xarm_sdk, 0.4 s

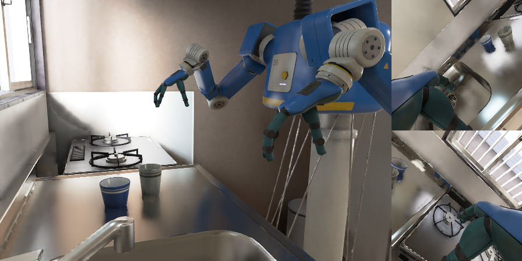R 475 -206 229, 0 0 -100, 100 0 0, 96, tips 15 -12 123, 21 106 124, 4 106 125. L 362 476 199, 0 0 -100, -100 0 0, 96, tips 15 12 123, 21 -106 124, 4 -106 125. Base. Camera 697 982 339, -26 -95 -18, -97 26 1
right.set_servo_cartesian([474.9, -205.7, 229.3, -179.9, 0.0, 90.0])
right.set_gripper_position(850)
right.move_thumb(15.0, -12.0, 123.1)
right.move_index(21.2, 105.6, 124.3)
right.move_middle(4.0, 106.3, 125.3)
left.set_servo_cartesian([361.6, 475.9, 198.6, 179.9, -0.1, -90.0])
left.set_gripper_position(850)
left.move_thumb(15.1, 11.9, 123.1)
left.move_index(21.2, -105.6, 124.3)
left.move_middle(4.1, -106.1, 125.3)
base.move(0.0, 0.0, 0.0)

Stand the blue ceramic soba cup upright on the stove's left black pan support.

right.set_servo_cartesian([475.4, -210.1, 227.5, -179.9, -0.1, 90.0])
left.set_servo_cartesian([362.1, 471.5, 200.1, 179.9, 0.0, -90.0])
base.move(-2.9, 36.5, 0.0)
